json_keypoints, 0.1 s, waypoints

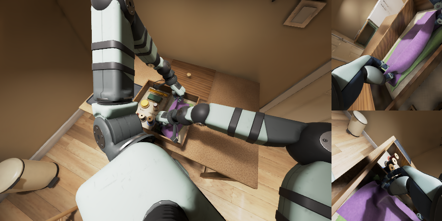R 233 228 42, 2 1 -100, -32 95 0, 0, tips 16 41 101, 18 53 104, 3 39 104, -11 44 103. L 402 291 39, 0 0 -100, -33 94 0, 0, tips 16 -35 104, 19 -47 105, 4 -37 104, -9 -36 47. Base. Head 48 60. Camera 98 53 566, 33 37 -87, 75 -67 0
{"right": {"points": [230.8, 226.9, 162.0, 236.0, 218.6, 42.0, 229.5, 237.5, 42.1], "thumb": [15.7, 40.9, 101.3], "index": [17.7, 52.9, 103.8], "middle": [2.9, 39.3, 104.1], "ring": [-10.7, 44.1, 102.5]}, "left": {"points": [402.2, 291.1, 158.9, 398.7, 300.6, 38.9, 405.2, 281.7, 38.8], "thumb": [15.6, -35.4, 104.0], "index": [19.4, -46.9, 105.1], "middle": [3.8, -36.5, 104.2], "ring": [-8.7, -36.3, 46.8]}, "base": [0.0, 0.0, 0.000], "head": [0.842, 1.042]}

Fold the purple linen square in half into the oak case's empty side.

{"right": {"points": [231.9, 224.0, 162.4, 237.1, 215.7, 42.4, 230.7, 234.6, 42.5], "thumb": [13.2, 36.9, 101.8], "index": [17.7, 50.9, 104.3], "middle": [3.4, 44.8, 104.6], "ring": [-10.7, 49.1, 102.5]}, "left": {"points": [402.8, 289.4, 159.9, 399.2, 299.3, 39.9, 406.0, 279.6, 39.9], "thumb": [13.1, -38.9, 101.5], "index": [18.9, -46.3, 103.6], "middle": [4.8, -41.0, 103.2], "ring": [-8.7, -35.3, 49.8]}, "base": [0.3, -0.1, 0.000], "head": [0.837, 1.040]}
